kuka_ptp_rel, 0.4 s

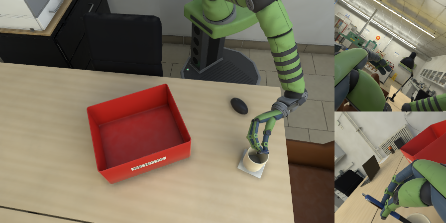R joints 8 56 -8 86 74 -82 36, 732 -578 181, 64 -70 -32, -70 -70 12, 5, tips 15 30 147, 23 51 144, 6 49 144. L joints 2 20 -10 137 -69 -73 76, 515 84 371, 5 -98 -18, -92 2 -40, 118, tips 15 27 141, 23 -110 144, 6 -110 144. Torso joints 461. Camera 837 -1009 978, -46 27 -84, 58 81 -6

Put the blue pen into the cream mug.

R: PTP_REL {A1 0.89, A2 4.32, A3 -0.31, A4 -1.22, A5 -0.57, A6 -0.14, A7 3.29}
R: GRIP(0.0)
